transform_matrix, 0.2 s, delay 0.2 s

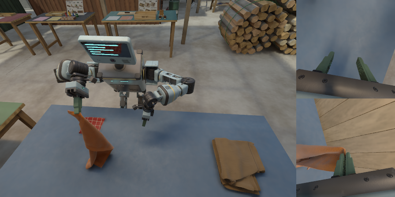R 680 -35 1280, 85 17 -49, 50 1 87, 3. L 488 222 952, 10 -21 -97, -100 1 -10, 61. Base. Camera 1021 324 1736, -69 -9 -72, -9 100 -4
right matrix: -0.152 0.497 0.855 0.680 0.985 0.008 0.170 -0.035 0.078 0.868 -0.491 1.280; gripper: 0.003
left matrix: -0.029 -0.995 0.095 0.488 -0.977 0.009 -0.211 0.222 0.209 -0.099 -0.973 0.952; gripper: 0.061
base: 0.000 0.000 0.000

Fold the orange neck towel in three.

right matrix: -0.152 0.496 0.855 0.680 0.985 0.007 0.171 -0.036 0.079 0.868 -0.490 1.280; gripper: 0.006
left matrix: -0.029 -0.995 0.095 0.488 -0.978 0.009 -0.210 0.221 0.208 -0.099 -0.973 0.953
base: -0.003 0.023 0.000
